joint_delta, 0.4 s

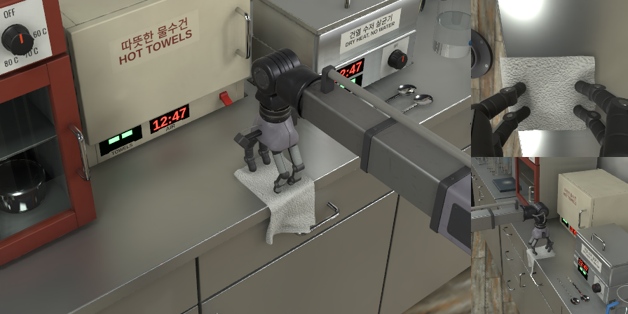R joints -46 135 134 0 -90 1, 573 539 866, 1 1 -100, 71 71 1, 62, tips 18 -38 147, 18 41 147, -18 41 147, -18 -35 146. Torso joints 781. Camera -611 442 1908, 76 11 -64, 14 -99 -1

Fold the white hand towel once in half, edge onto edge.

R500501501502493499495t500499500i500494501m500498501r500494501
